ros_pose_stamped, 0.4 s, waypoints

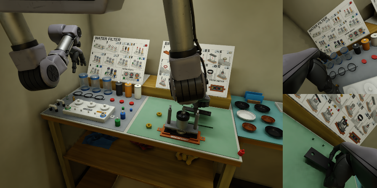R 397 -433 30, -2 -9 -100, 92 -38 1, 16, tips 15 24 108, 23 66 109, 5 44 63, -12 42 56, -27 39 52. L 437 224 236, 0 0 -100, -100 0 0, 96, tips 15 12 123, 26 -105 124, 5 -106 125, -16 -106 122, -40 -102 103. Base. Camera -452 -234 569, 88 11 -47, 13 -99 1
right_pose: {position: {x: 0.3975, y: -0.4332, z: 0.0301}, orientation: {x: 0.831, y: 0.554, z: -0.034, w: 0.030}}
right_gripper: {position: 0.0156}
right_thumb: {thumb_x: 0.0145, thumb_y: 0.0244, thumb_z: 0.1085}
right_index: {index_x: 0.0226, index_y: 0.0655, index_z: 0.1091}
right_middle: {middle_x: 0.0050, middle_y: 0.0444, middle_z: 0.0633}
right_ring: {ring_x: -0.0116, ring_y: 0.0415, ring_z: 0.0564}
right_little: {little_x: -0.0274, little_y: 0.0388, little_z: 0.0518}
left_pose: {position: {x: 0.4366, y: 0.2238, z: 0.2359}, orientation: {x: 0.707, y: -0.707, z: 0.000, w: 0.000}}
left_gripper: {position: 0.0960}
left_thumb: {thumb_x: 0.0150, thumb_y: 0.0120, thumb_z: 0.1231}
left_index: {index_x: 0.0259, index_y: -0.1054, index_z: 0.1244}
left_middle: {middle_x: 0.0050, middle_y: -0.1062, middle_z: 0.1253}
left_ring: {ring_x: -0.0161, ring_y: -0.1063, ring_z: 0.1217}
left_little: {little_x: -0.0397, little_y: -0.1020, little_z: 0.1032}
base: {forward: 0.0000, left: 0.0000, turn_left: 0.000}

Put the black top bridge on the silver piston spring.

right_pose: {position: {x: 0.3428, y: -0.4000, z: 0.1001}, orientation: {x: 0.831, y: 0.554, z: -0.032, w: 0.027}}
right_gripper: {position: 0.0010}
right_thumb: {thumb_x: 0.0165, thumb_y: 0.0333, thumb_z: 0.1056}
right_index: {index_x: 0.0216, index_y: 0.0563, index_z: 0.1055}
right_middle: {middle_x: 0.0050, middle_y: 0.0443, middle_z: 0.0632}
right_ring: {ring_x: -0.0116, ring_y: 0.0426, ring_z: 0.0558}
right_little: {little_x: -0.0274, little_y: 0.0398, little_z: 0.0509}
left_pose: {position: {x: 0.4367, y: 0.2236, z: 0.2353}, orientation: {x: 0.707, y: -0.707, z: 0.000, w: 0.000}}
base: {forward: 0.0002, left: 0.0000, turn_left: 0.000}
